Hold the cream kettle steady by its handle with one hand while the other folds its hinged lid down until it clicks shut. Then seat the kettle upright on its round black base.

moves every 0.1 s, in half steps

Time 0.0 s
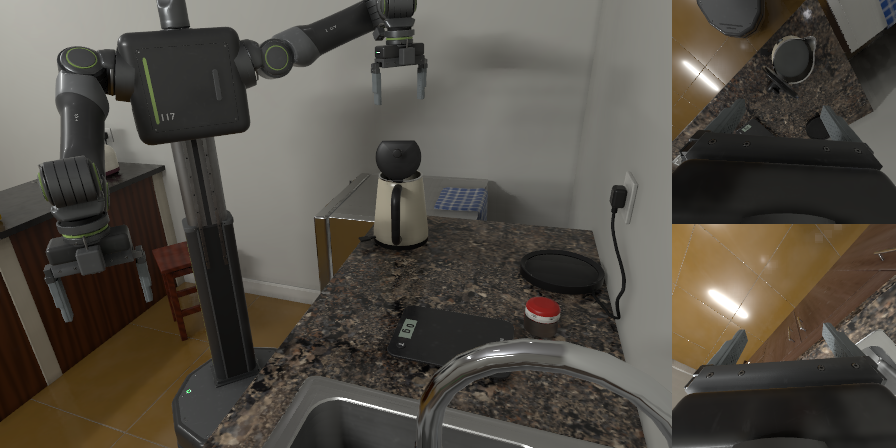C523 R401603405500600500592500539110e366574465 L537548534500600500592500539110e533493607

R496498502 L495498509
L497494508499500498500
L498490505497500495500
L498482501497502488500
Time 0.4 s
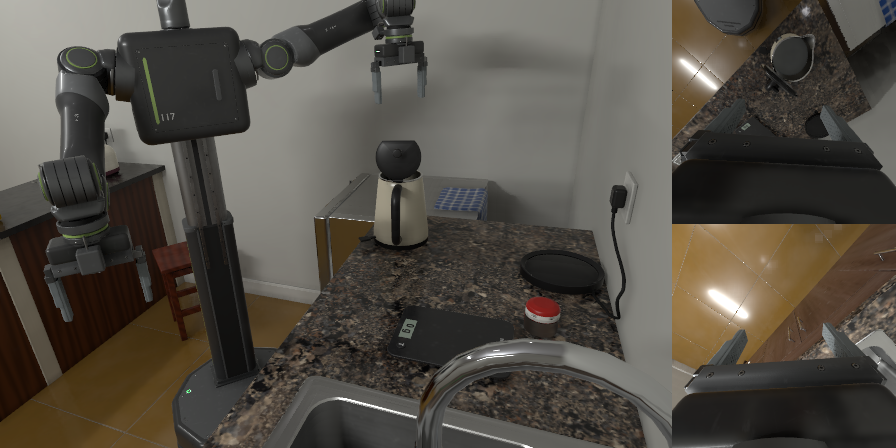C523 R401603405500600500592500539110e366573465 L537547533503600499592498538110e533493607

L499476498493506481500e494482501
L499472494493510475500e494486501
L502472490491514471500
L504480489490518469500
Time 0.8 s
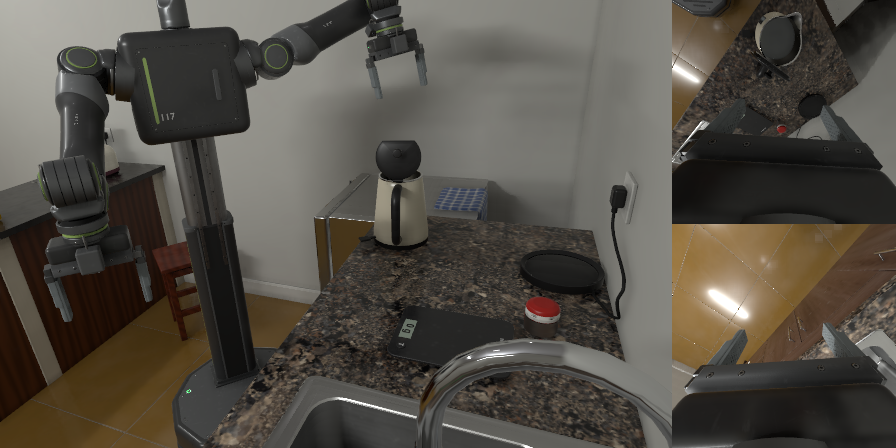C523 R401603405500600500592500539110e366573465 L538541530522597493593481531110e531488608

L505492487493524470496
L507506486494528472500e514536498
L505516482494530474500e532580492
L505524478493532477500e516546492
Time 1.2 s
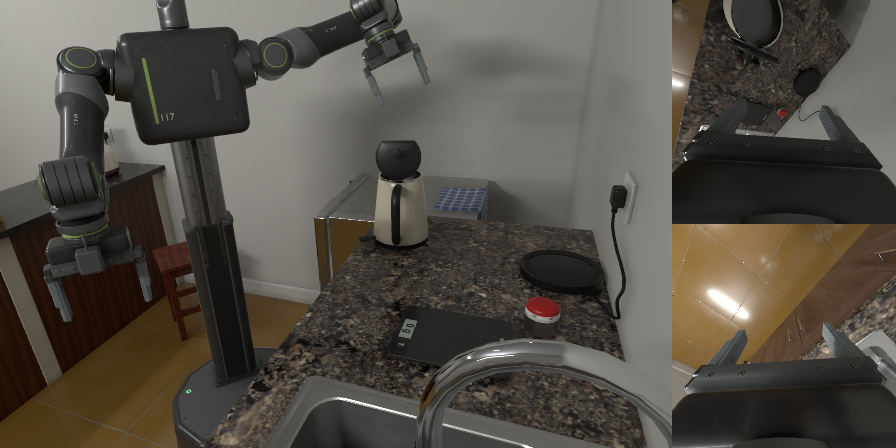C523 R401603405500600500592500539110e366573465 L540543524539590481592463512106e534497607

L506528480494532478500e493484503
L499520487497524484500e484456503
L492504497498512492500e491470500
hold
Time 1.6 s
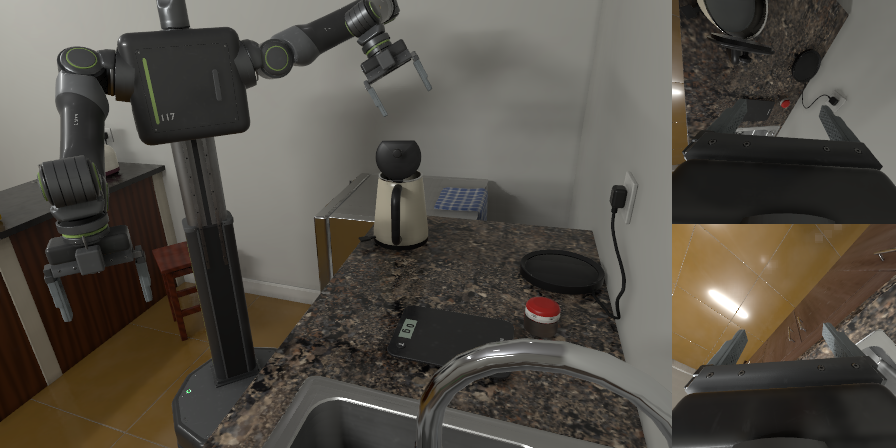C523 R400603405500600500592500539110e366574465 L540547521544586473589454499106e532491607

hold
R501500502
hold
hold
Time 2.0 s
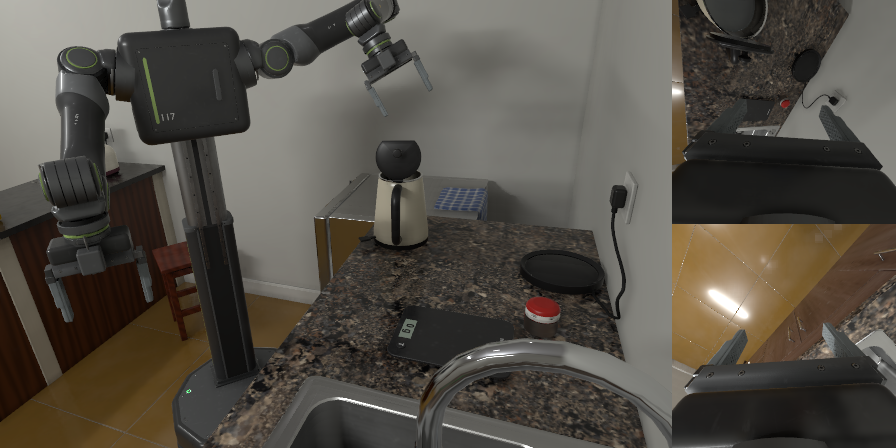C523 R401603405500600500592500539110e366573465 L541547521544586473589454500106e532491607

hold
L497498508
hold
L500500504500502500500e506514499
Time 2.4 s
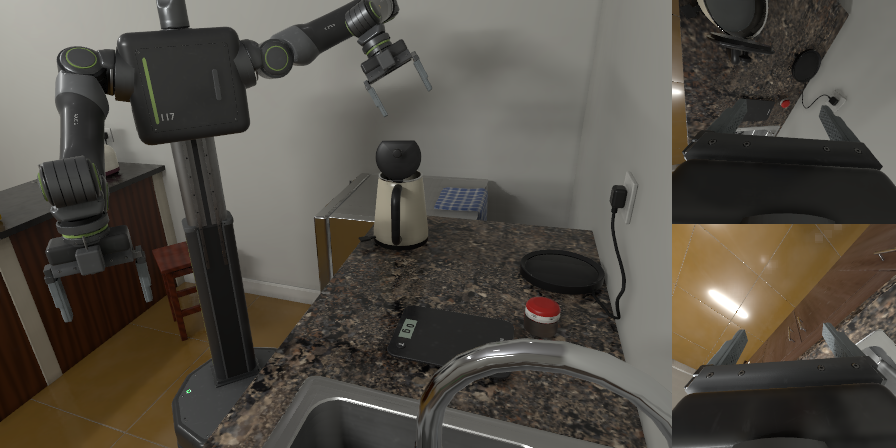C523 R401603405500600500592500539110e366573465 L540547521544586473589454499106e532491607

L501504502499506498500e509524500
L503512496497512495500e511536499
L502518490498518490500e518556500
L504522485497522488500e520576500
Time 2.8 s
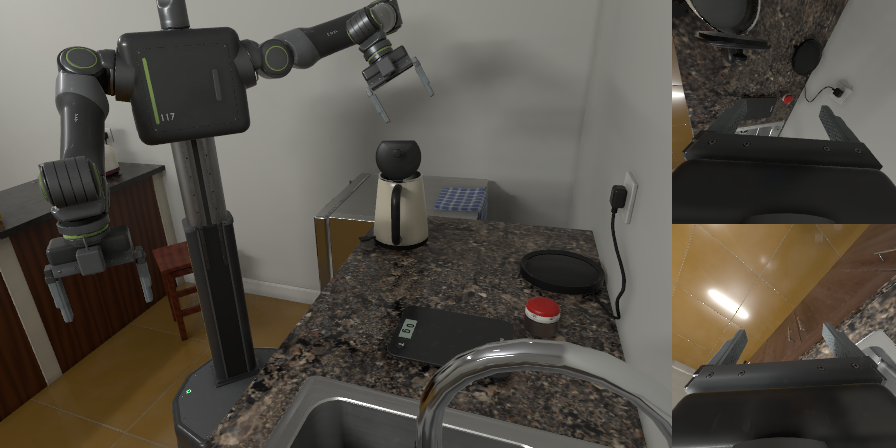C523 R401603405500600500592500539110e366574465 L541551518545583467586450490106e535499607

L503524479493524486500e518592496
L499526474492526484500e518606492
L495528471492526482500e514620487
L495526469491522480500
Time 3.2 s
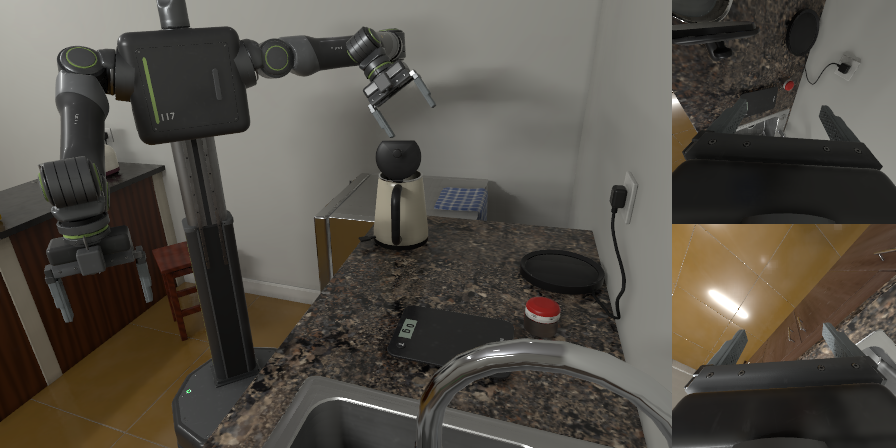C523 R401603405500600500592500539110e366573465 L542557511547575454576439478106e538519606

L492520468490520478500
L489516468490518478500
L486512471491514480500
L487510477492510482500
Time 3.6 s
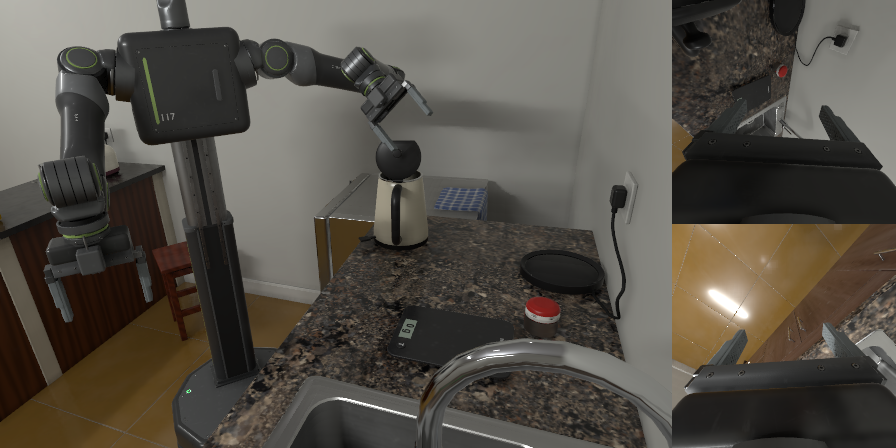C523 R401603405500600500592500539110e366573465 L540561504551564443563426474106e536544602

L487506482492506484500
L490504487493504486500
L491502491495502489500
L492500497
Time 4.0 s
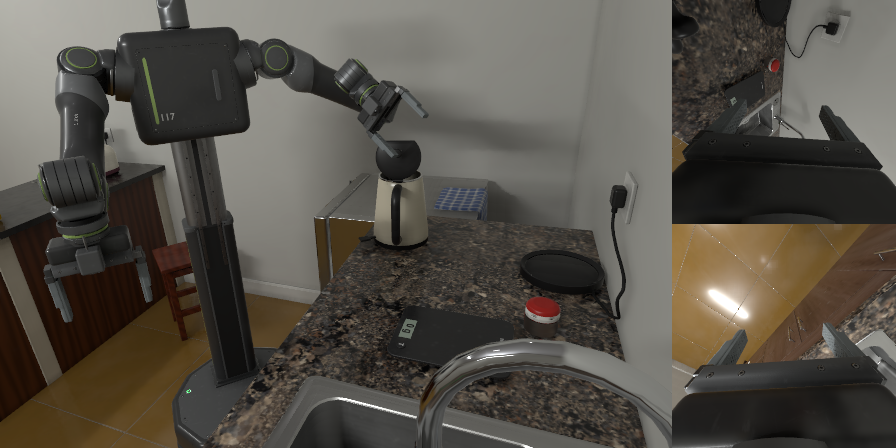C523 R401603405500600500592500539110e366574465 L538563500555557439555420475106e531560598

L494498501497500499500
hold
hold
hold
L498498501
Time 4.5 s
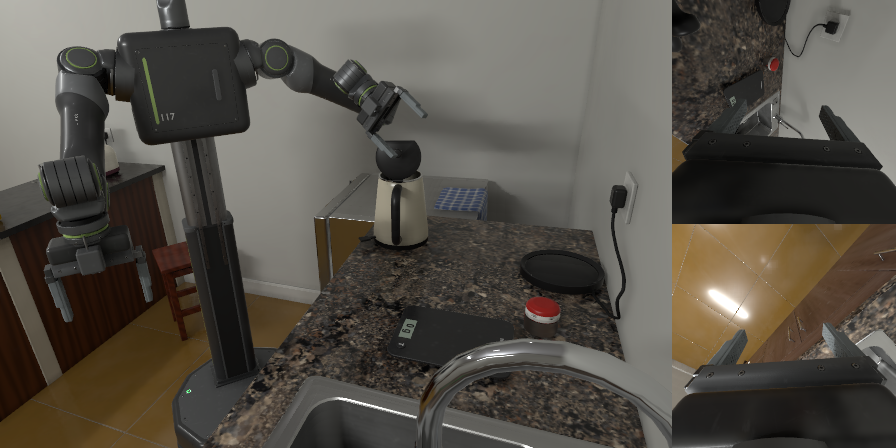C523 R401603405500600500592500539110e366574465 L538563501555556438555420476106e530561597

L498498501499500498500
L497500499500500496500
L496502497499500494500
L495504494498500486500
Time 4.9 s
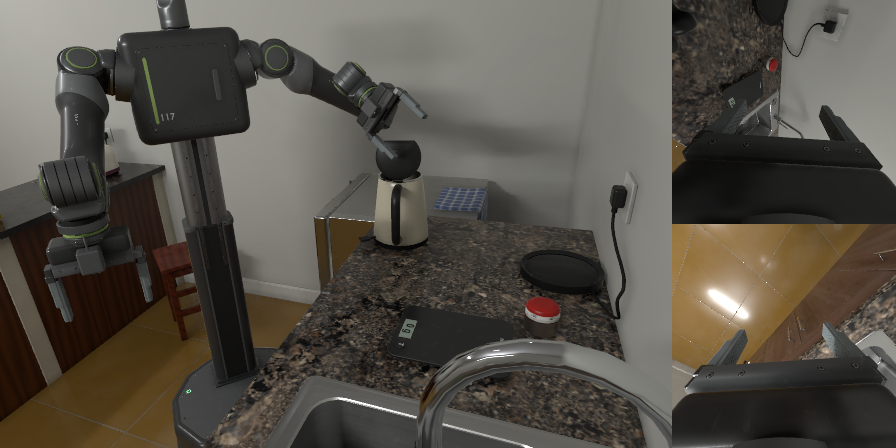C523 R401603405500600500592500539110e366573465 L538563500557554438552418476106e529564596

L496508491499500478497
L493506490501496473500
L494506492503490468500
L495508498508484470500
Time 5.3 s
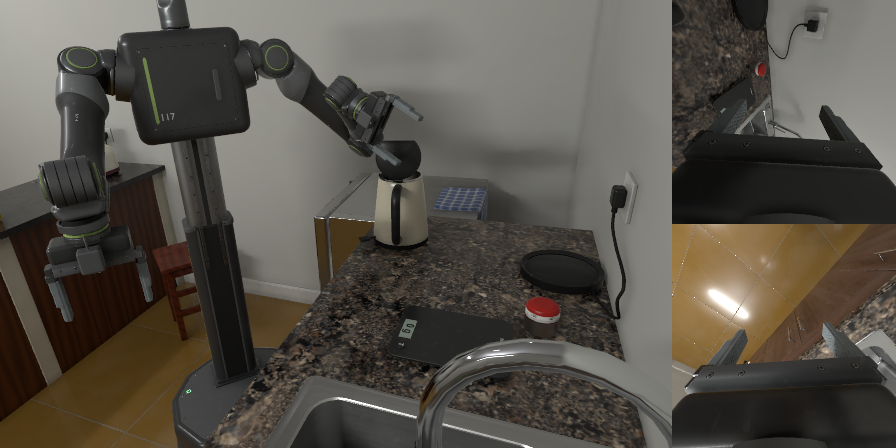C523 R401603405500600500592500539110e366573465 L538565497568542440536410477103e514585587

L497510504513482472500
L499514507520480477500
L500518509525478482500
L499518507528480485500
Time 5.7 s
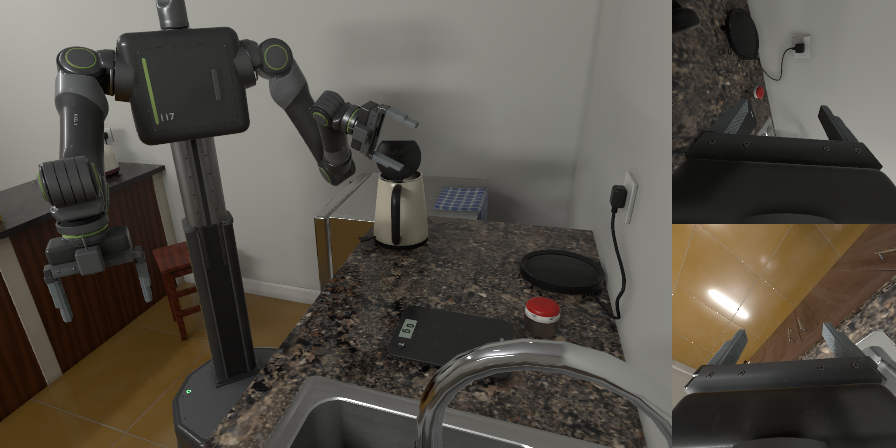C523 R401603405500600500592500539110e366574465 L538569498582537457524408468103e492600574

L496520506530482488496
L494520505531482490500
L491518504532484492495
L488516503533486495500
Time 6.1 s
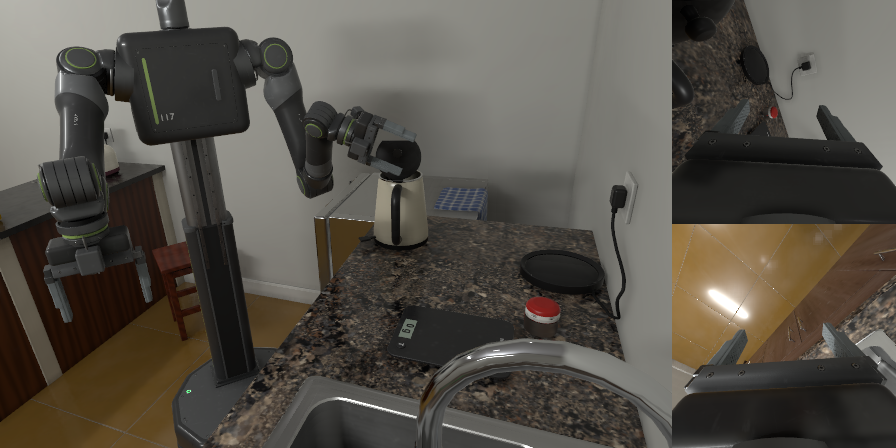C523 R401603405500600500592500539110e366574465 L537573499590538477523417450098e477604562

L487516501534486497500
L487516500536486496500
L485514501536488496500
L484512499534488497500
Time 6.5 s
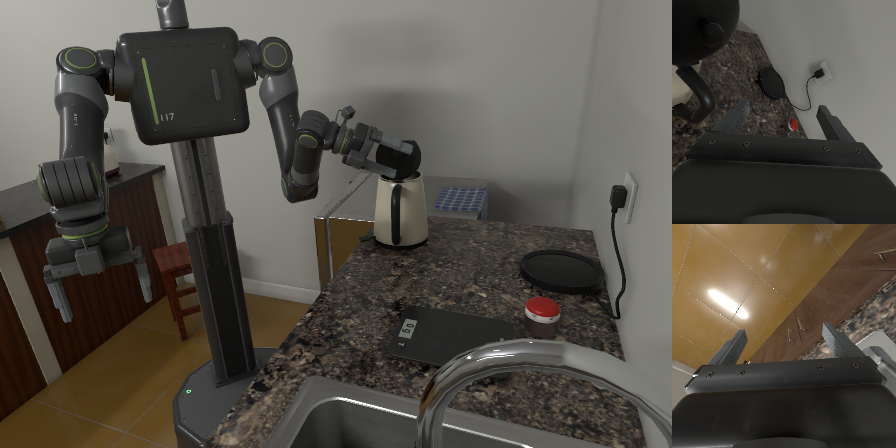C523 R400603405500600500592500539110e366574465 L534577498592540497527433431098e467604553

L484512499534488497497
L484512499534488497500
L484510499534488497500
L484508499534488497495
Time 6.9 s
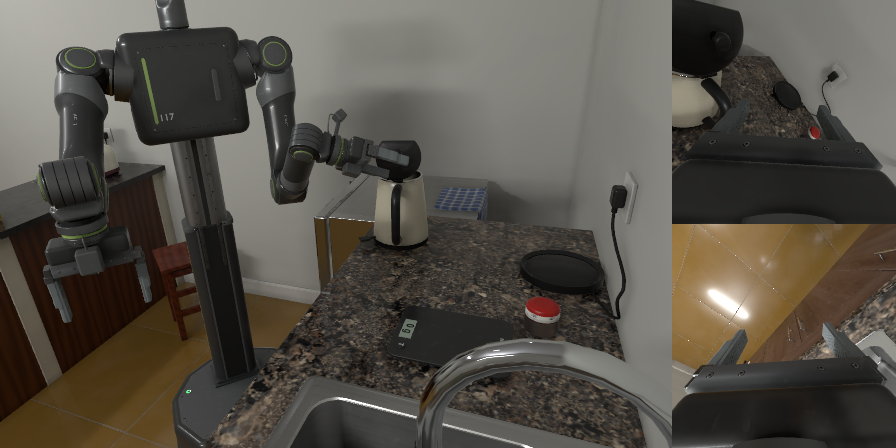C523 R400603405500600500592500539110e366574465 L531580498592536516533452418098e460602546

L484508499534488497500
L484508499534488497500
L485508501533486495500
L485508505532486494500
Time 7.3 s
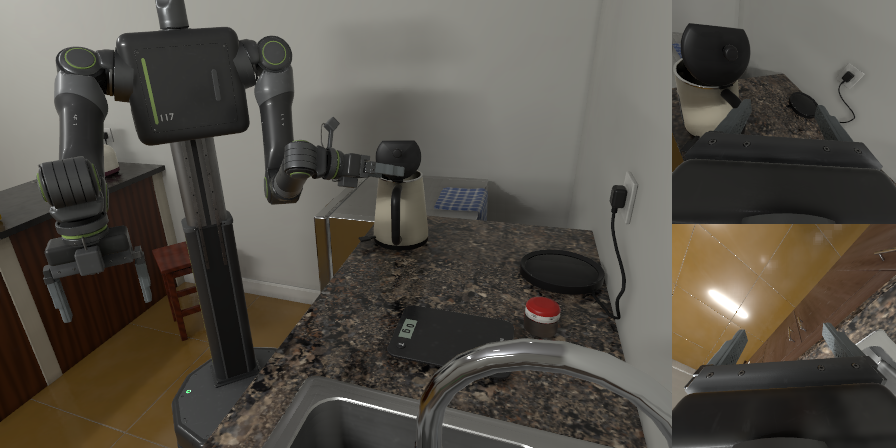C523 R400603405500600500592500539110e366574465 L527582497590527534540474412093e457600541

L485510505532484492497
L486512507531484490500
L487512510528484489500
L488514512527482487500
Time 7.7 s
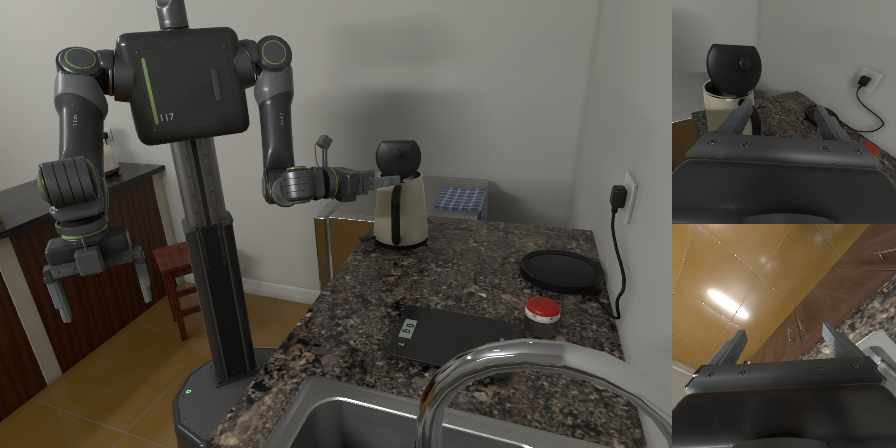C523 R400603405500600500592500539110e366574465 L524584498587510549550492414090e456599539

L490514516526482485500
L490514516523486487500
L492512515517490490500
L495508513509492491500
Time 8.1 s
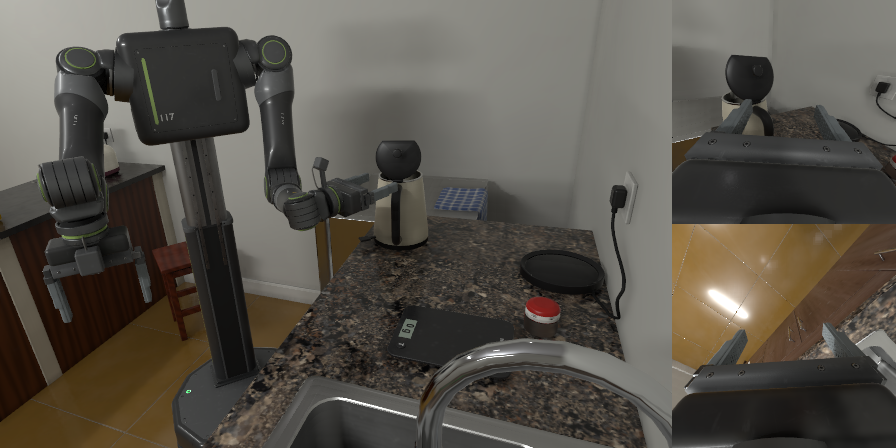C523 R400603405500600500592500539110e366574465 L522588500581492558559501419090e458599539

L496504511505496496500
L498502505504498498500
hold
hold
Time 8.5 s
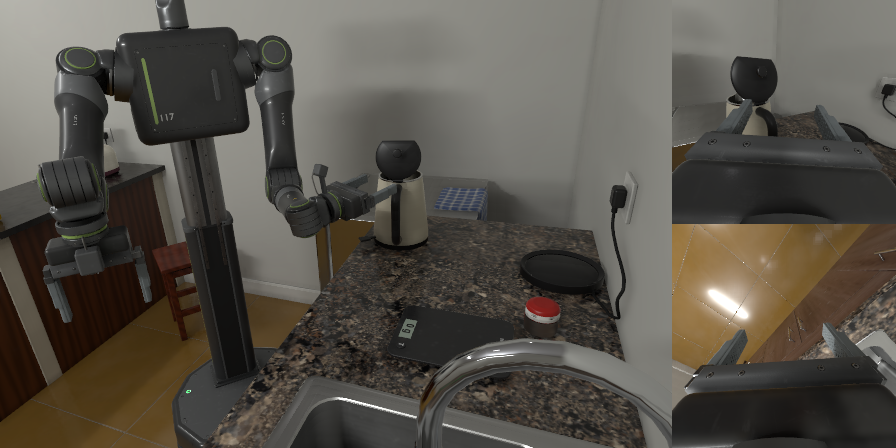C523 R400603405500600500592500539110e366574465 L521589501579489560561502421090e458599539

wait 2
L500498504
L500496504
hold
L500498504
hold
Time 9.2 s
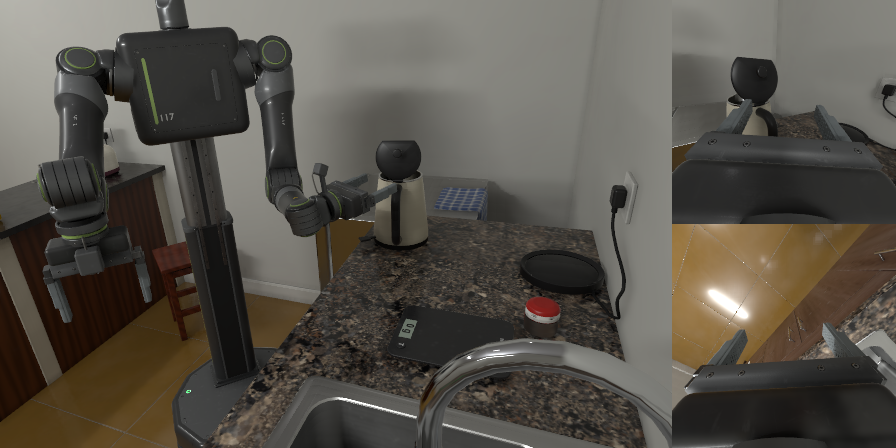C523 R400603405500600500592500539110e366574465 L521588502579489560561502421090e458599540

hold
R499502503 L499502503
R499512503e503510496 L499514503e504512494
R500528504e503528496 L499530503e504530494
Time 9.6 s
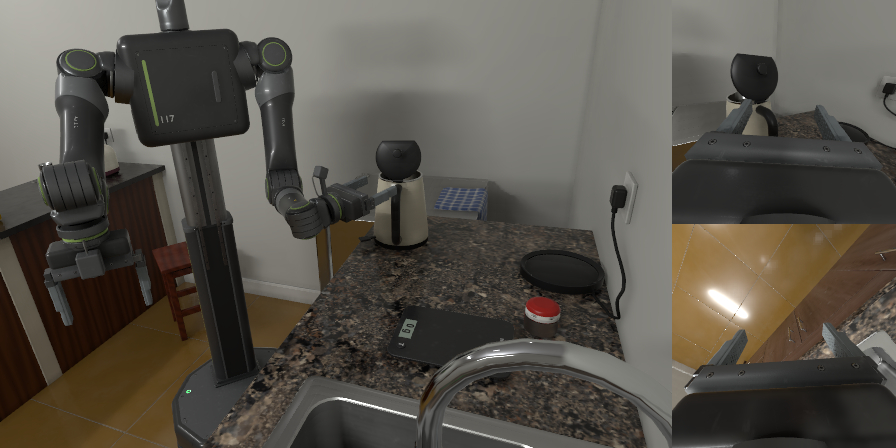C523 R400606405500600500592500539110e366575465 L521591502579489560561502421090e458601540

R500542504e503538496 L501542502e504540494
R501550502e502540499 L501550502e504540494
R499548503e502540499 L499548503e505538496
R499542503e504536498 L499544503e504538494
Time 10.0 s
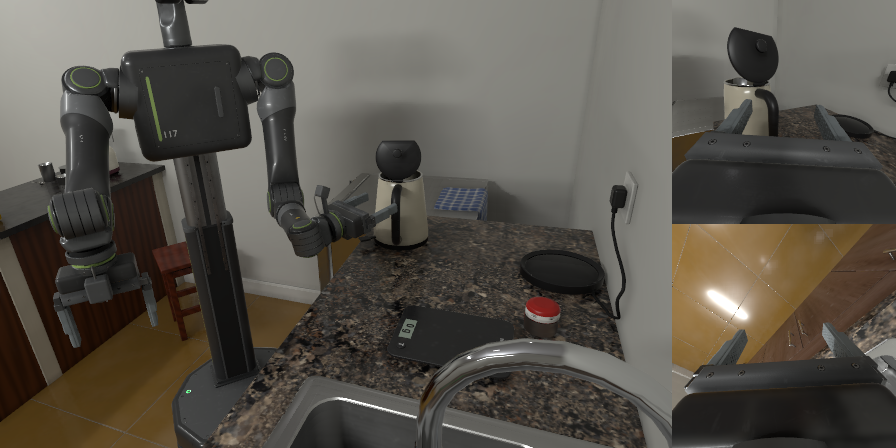C523 R400617405500600500592500539110e366585465 L521602502579489560561502421090e458610540

R499538503e503536496 L499540503e504538494
R499538503e503536496 L499538503e504538494
R501538502e503536496 L499538503e504538494
R501534502e503534496 L499536503e504538494
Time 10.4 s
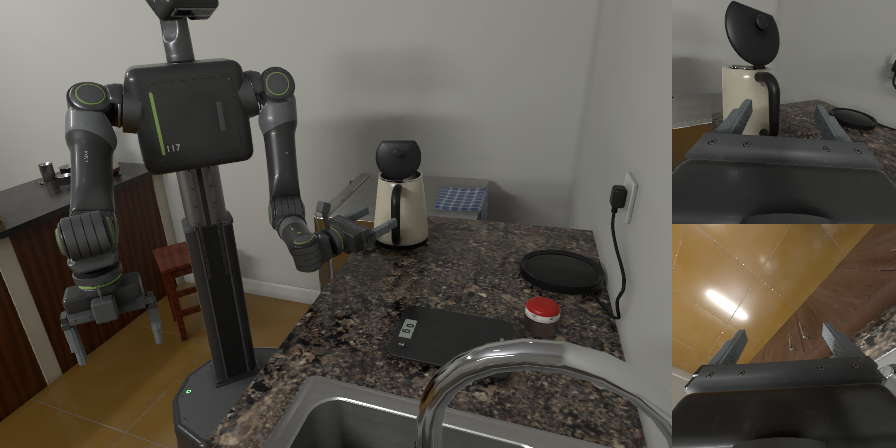C523 R400626405500600500592500539110e366594465 L521611502579489560561502421090e458619540

R500524504e504532494 L499526503e504538494
R499510503
hold
hold
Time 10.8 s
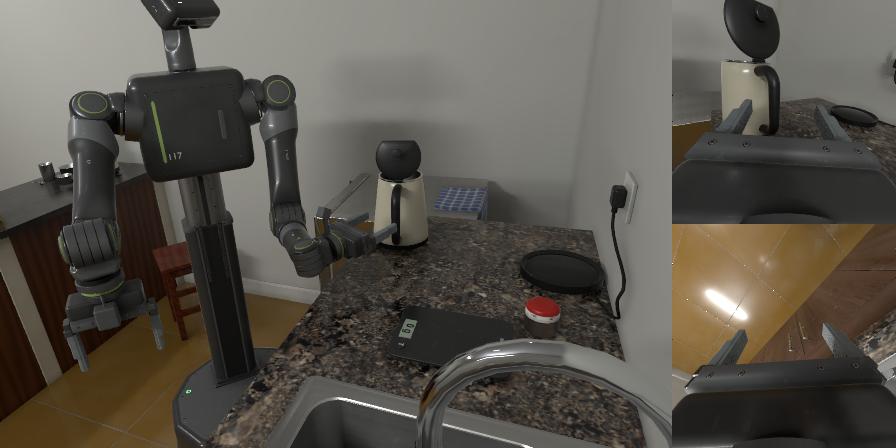C523 R400628404500600500592500539110e366598465 L521613501579489560561502421090e458624540

L500502504
hold
L501500502500500500460
L503498505499500498460
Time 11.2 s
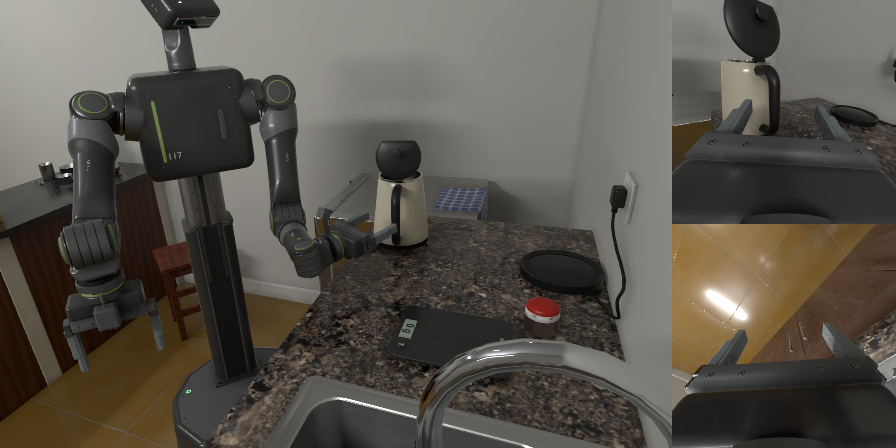C523 R400628404500600500592500539110e366598465 L521613502579489560561502421090e458624540

L504496509501498497460
L508492518503498496500
L514490525502496495500
L516490530504494494464
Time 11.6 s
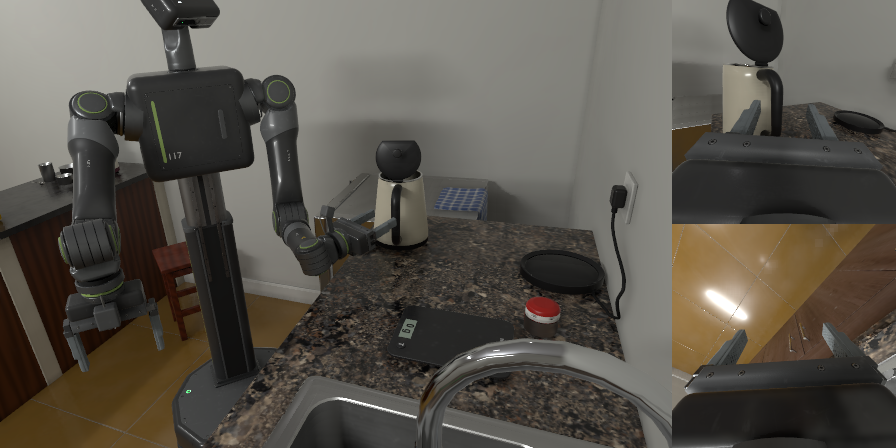C523 R400628405500600500592500539110e366598465 L524612505577485562563501422058e460625542

L519488531506494493474
L523488535505494491500
L527490538505494491488
L532494540507496490500
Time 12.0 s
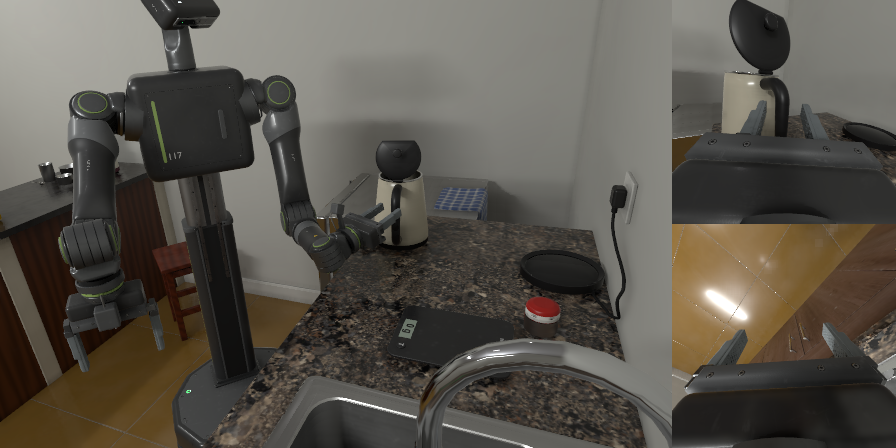C523 R400628405500600500592500539110e366598465 L529610513573478564566500425041e465627547

L538496539507498492487
L538496538506500493500
L536498534504500494500
L529498528505500496500
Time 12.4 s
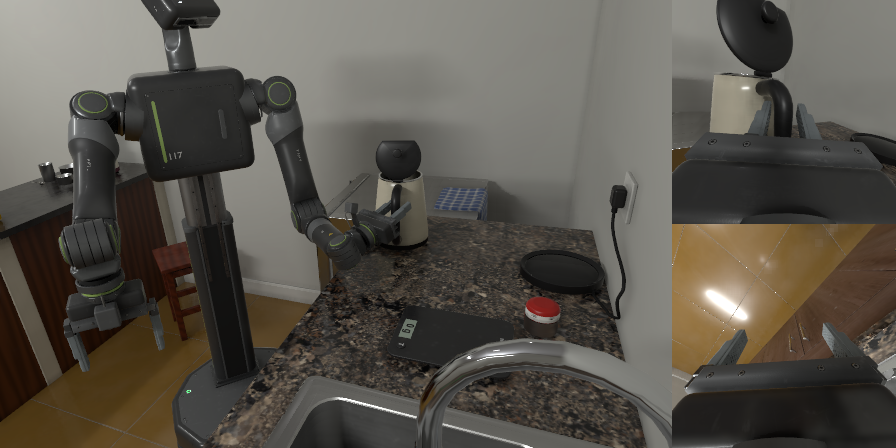C523 R400628405500600500592500539110e366598465 L538609520571471564566500425036e472628554

L522498523
L514498516
L510498511
hold
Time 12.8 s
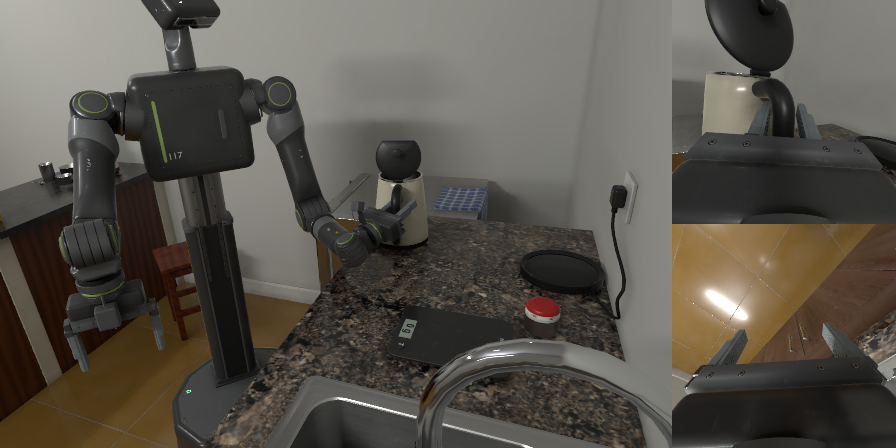C523 R400628405500600500592500539110e366598465 L541609523571470563566500425036e475628557

hold
L498498501500500500464
hold
hold
hold
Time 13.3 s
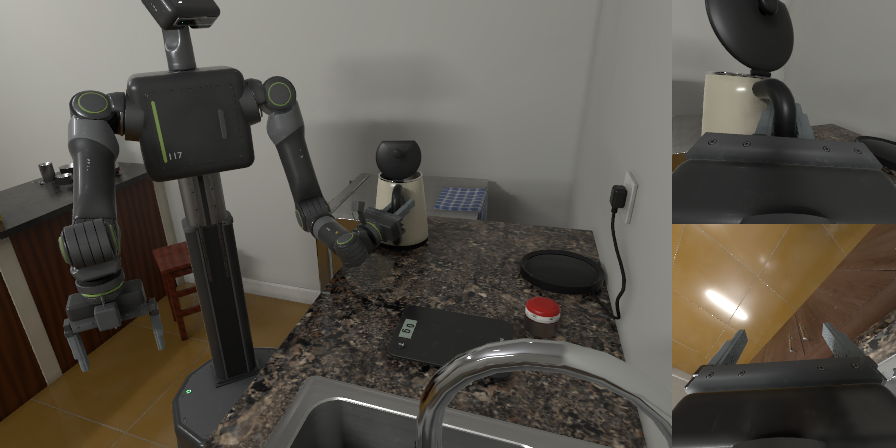C523 R400628405500600500592500539110e366598465 L541609523571470563566500425023e475628557

L499500503
hold
hold
hold
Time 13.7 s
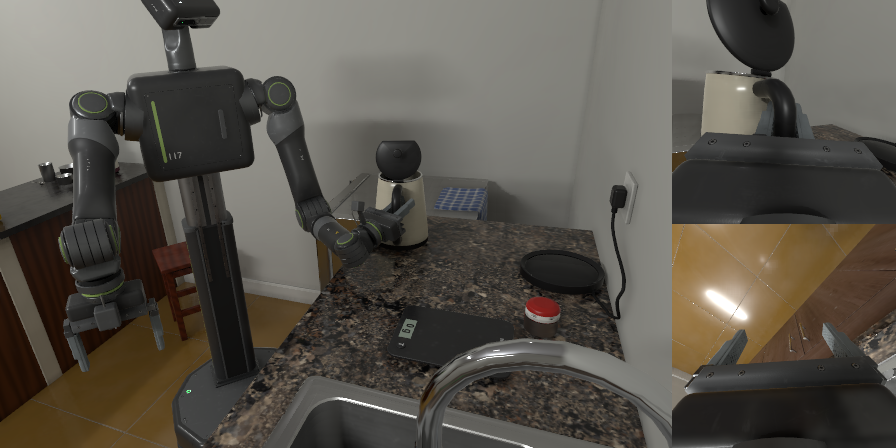C523 R400628405500600500592500539110e366598465 L541609523571470564566499425023e476628557

R507494501501502497500 L498494501502500499500
R518490500503504496496 L497486499505502497500
R534480497505508496500 L496472497508502494500
R548468495507512492491 L493456494509502491500
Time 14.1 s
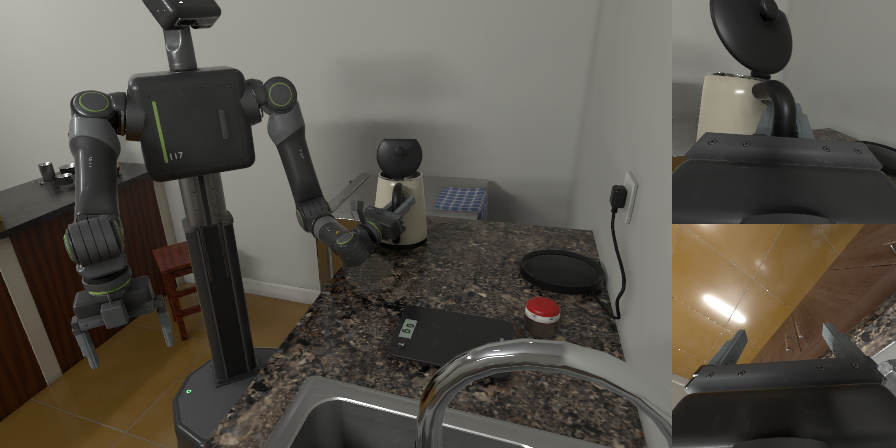C523 R407625404503600503594496534109e369595463 L541606523571466562565498424023e475628558

R563454493512516488500 L486446484511502490500
R572442493513520485494 L481442474515504489500
R573430496516522486500 L477444456515508489500
R572424504516522486495 L472448445514510491500
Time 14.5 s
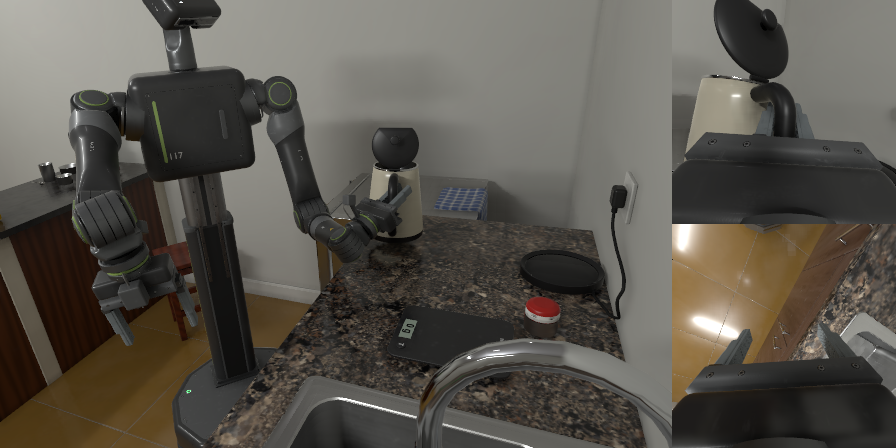C523 R423612402513598513597484518090e378580457 L537597515571458557561497421023e474628554

R569420510516522486500 L465458430511510495500
R564418514516522486495 L457468418509512496500
R561414518516522488500 L453472414508514498500
R561414522518522487495 L454472411508516498500
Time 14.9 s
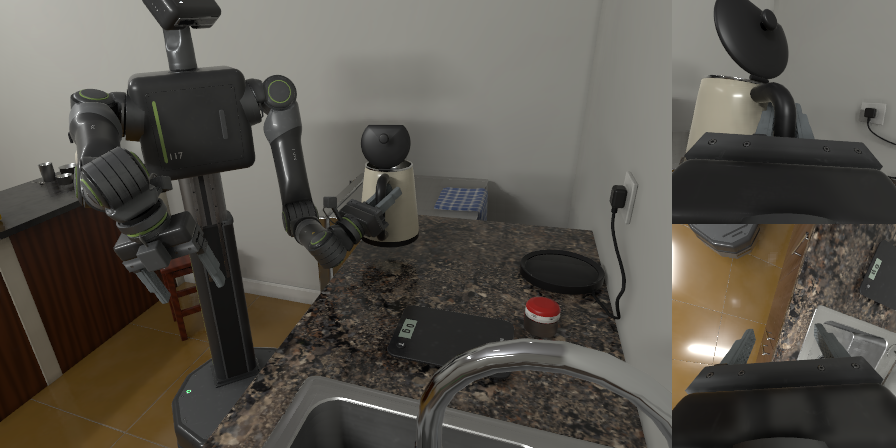C523 R439594404525594522597474499080e385563454 L528591496575457550554497416023e467624541

R560414529518522487500 L454472411508516498500
R558416535516522488495 L454472411508516498500
R557416542516522488500 L454472411510516498500
R557418546517520490494 L452470412509516496500
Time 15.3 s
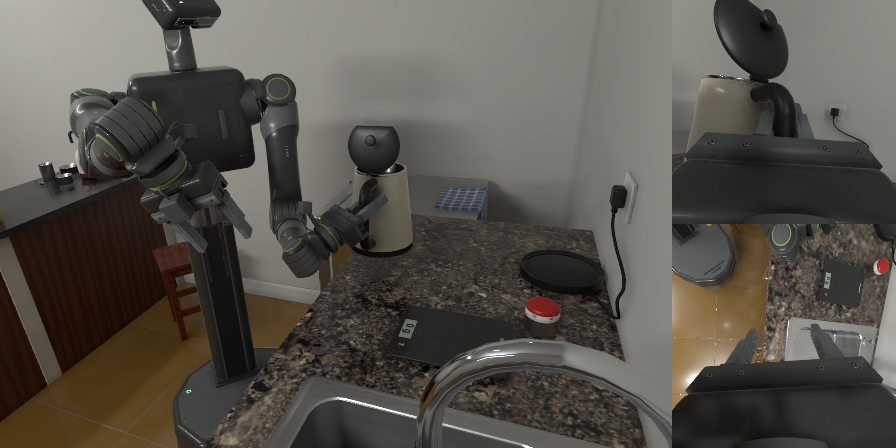C523 R453576411538588529592467479070e391549454 L519587476580457541544497410023e460617528

R559422550518520492500 L450470413508516498500
R559426554520520491495 L450470413508516498500
R559430561520518491500 L451470415509516496500
R562434566520518491495 L453468418509516496500
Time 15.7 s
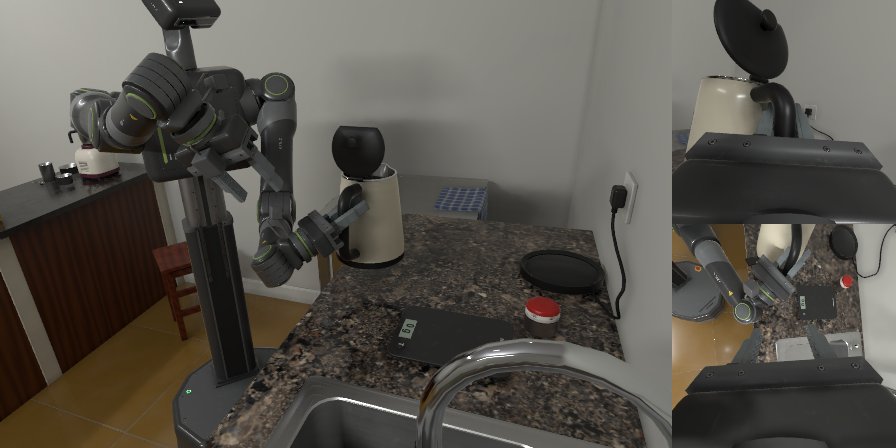C523 R468560421548581535586467461059e397538458 L508583456585457531533496406023e455607515

R562440570521518492500 L461470432507514497500
R559448574522518494495 L468474446507512497500
R560452576522516494500 L478480466509508496500
R558460577522514494497 L487484482509506496500
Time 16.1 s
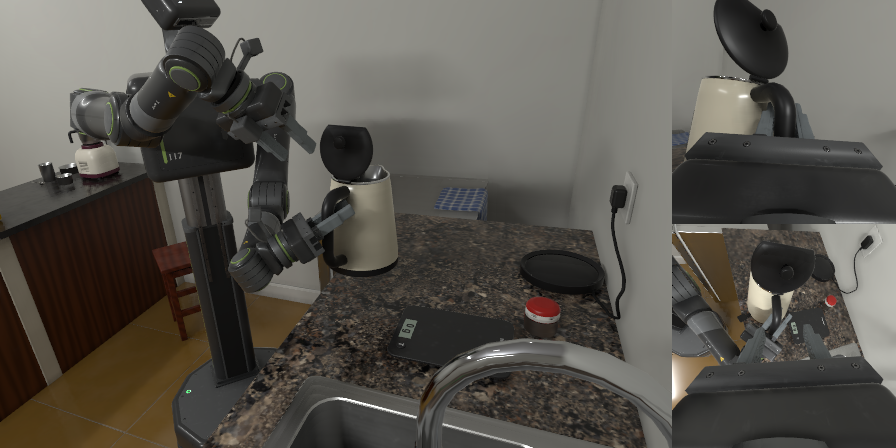C523 R483549436556572541578471445051e404536462 L502580445587457525526497403023e453597506

R548468570517512494500 L493486494
R536476558515510495500 L496488502
R520484542512506497500
R508490527505502497500 L497490504509500496500
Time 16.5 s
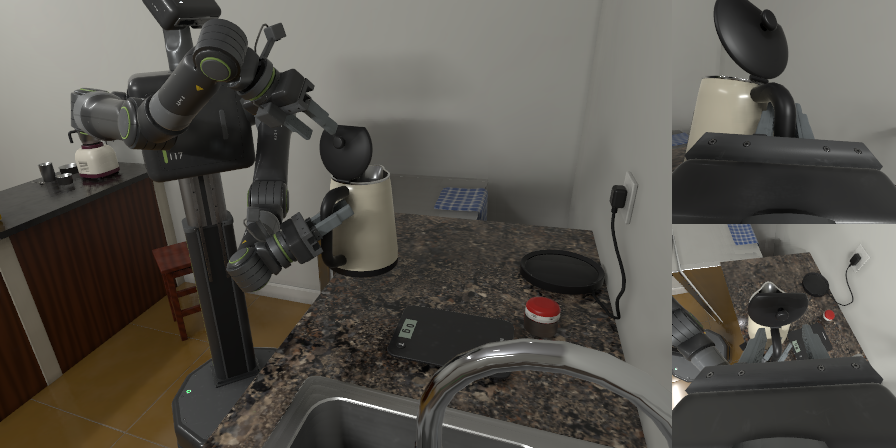C523 R492545446560566545574475437051e408539466 L502580445587457524525497403023e452596506

R501496515 L497490504511500495500
R494498507502500499500 L497490504511500495500
R492498506 L497490504508500494500
L497490504508500494500
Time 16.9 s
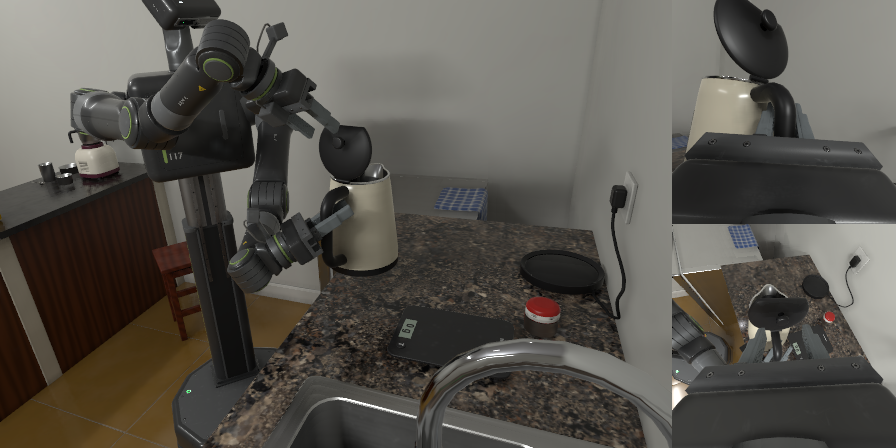C523 R492544447560566545574476437051e408539466 L501580445587455523525498403023e452597506

hold
L497490504509500496500
L497488504
R493500508500500500486
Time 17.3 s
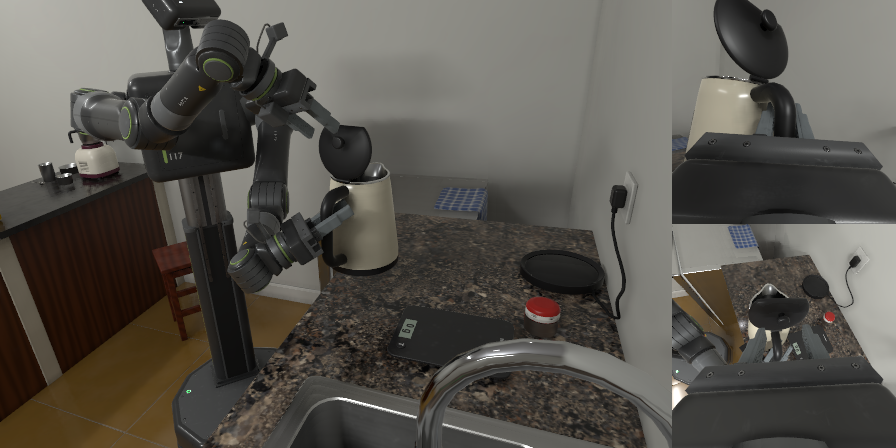C523 R492545447560566545574476437051e408539466 L502580445586455523525499403023e452597506

R496502511
R501508515
R507514519
R510518522499500498497
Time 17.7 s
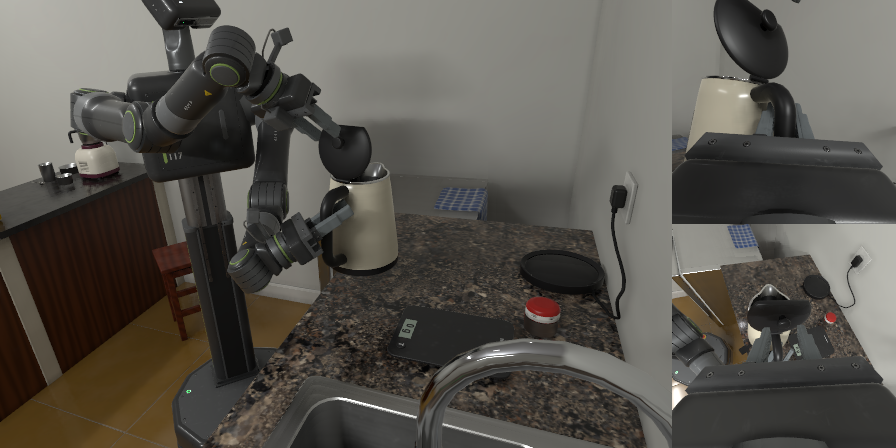C523 R494547449560566545574476437036e409541467 L501580445586455523525499403023e452597506

R513522523
R513520523
R510516522
R506514517
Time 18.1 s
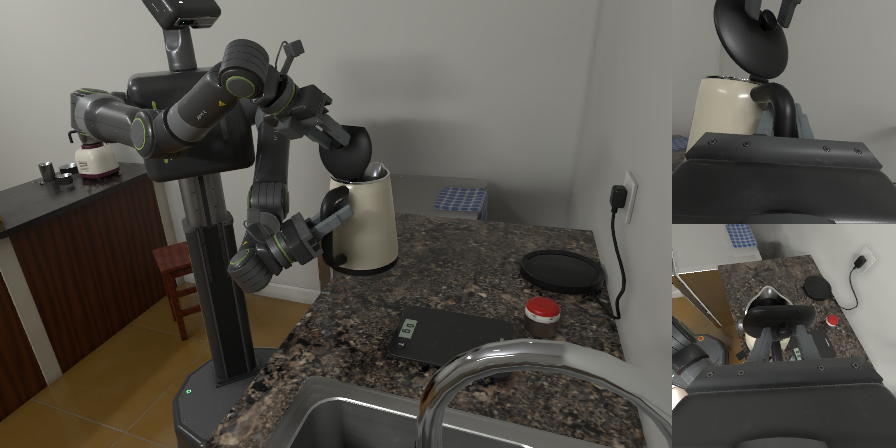C523 R498552452560565545574475437036e411545469 L502580445587455523525499403023e452597506

R501508511
R497502508
hold
hold
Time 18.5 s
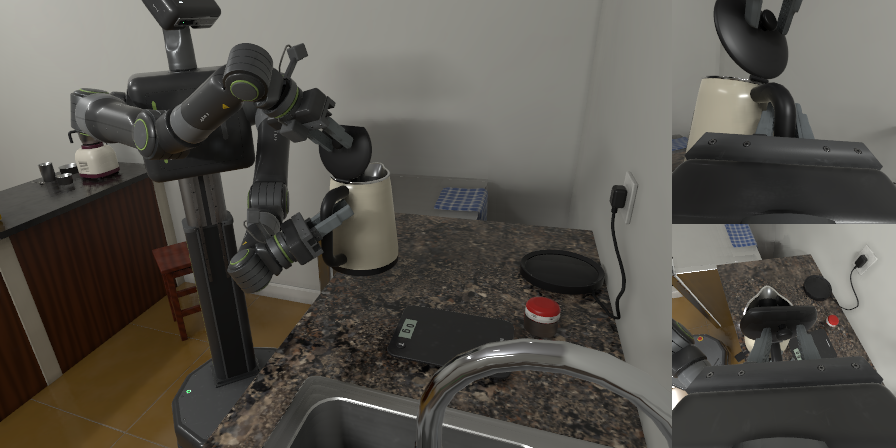C523 R499553453561565545574475437036e412545470 L501580445587455523525499403023e452597506

R492498506500500500483
hold
hold
hold
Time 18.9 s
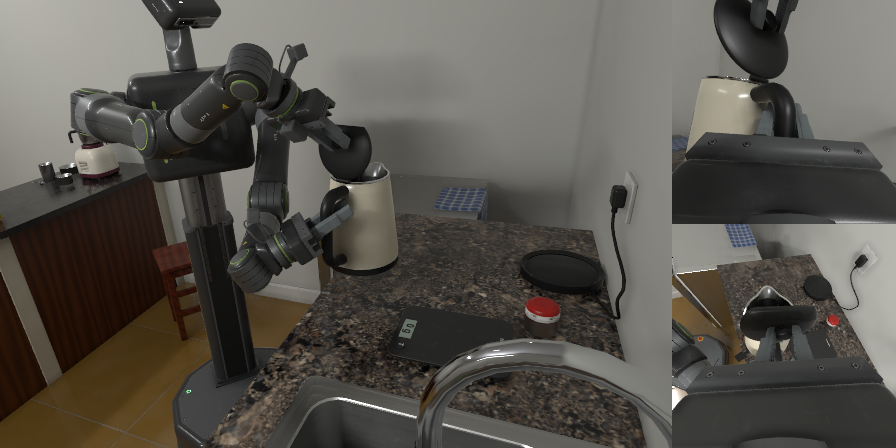C523 R499553453560565545574476437023e412545470 L501580445586455523525499403023e452597506

hold
hold
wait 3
R497498512502500499500
R502496519504500498500
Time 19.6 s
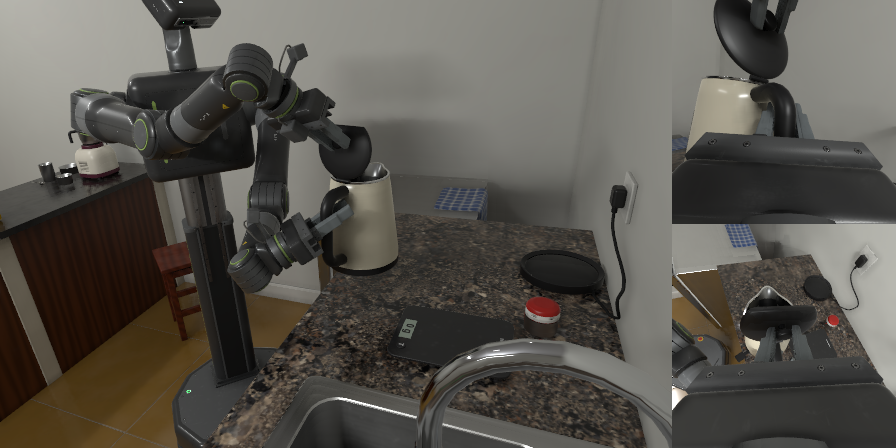C523 R499553453561565546574476437023e412545470 L501580445586455523525499403023e452597506

R510498531510502498500
R516500539514502496500
R518506543515502495500
R518510543515502495500
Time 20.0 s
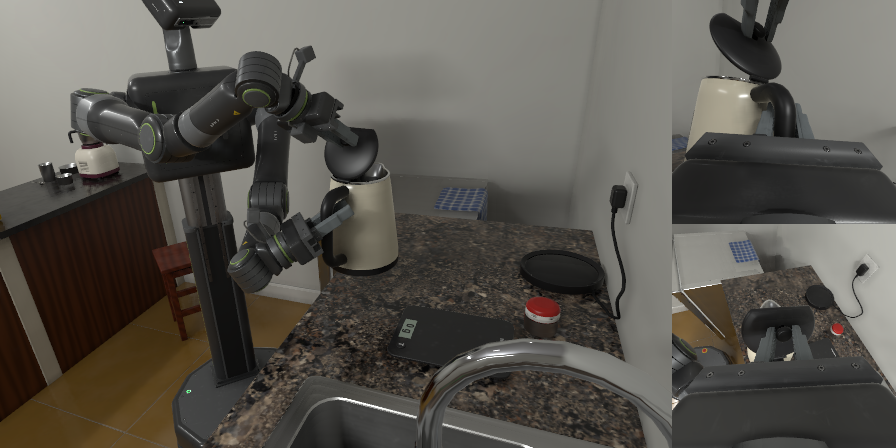C523 R504553459563559551572480434023e414549472 L502580445587455523525499403023e452597506

R515516542515500495500
R513520538515500495500
R513524536517502494500
R513528536519502493500
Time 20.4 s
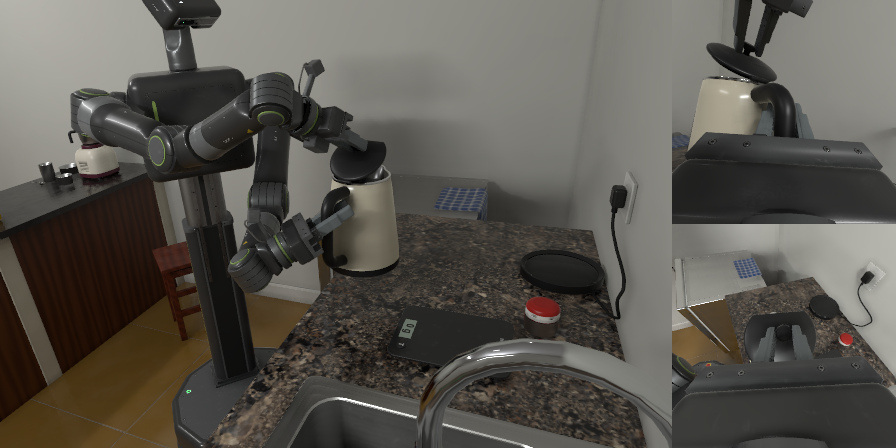C523 R508558466565551556571484432023e415555475 L502580445587456523525498403023e452597506

R510530531517502494500
R506528526514500496500
R500522520509500496500
R497516517507500497500
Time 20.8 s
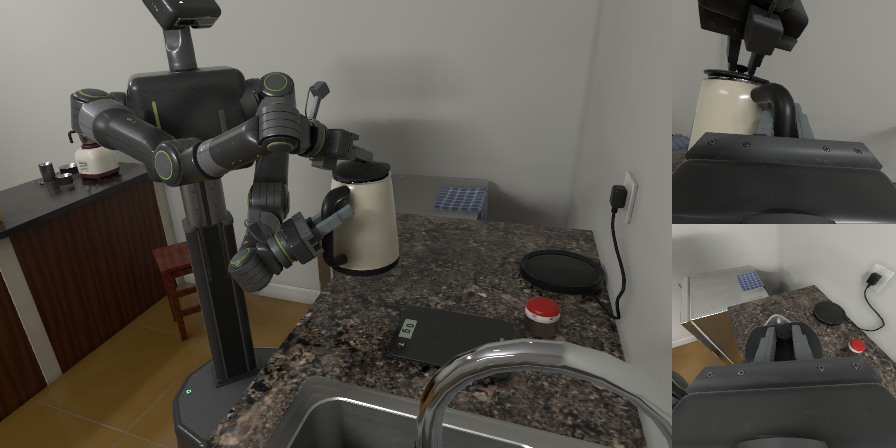C523 R511565470567543560570488430023e416562478 L502580445587456523525499403023e453597506

R495508513
R496504511
hold
hold
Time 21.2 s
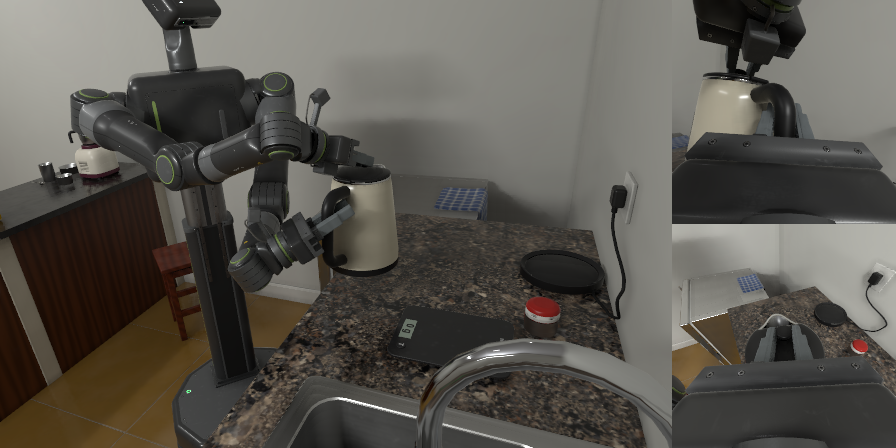C523 R512566471568542561570489429023e416564478 L502580445587456523525499403023e453597506

hold
R493498508502500499511
hold
hold
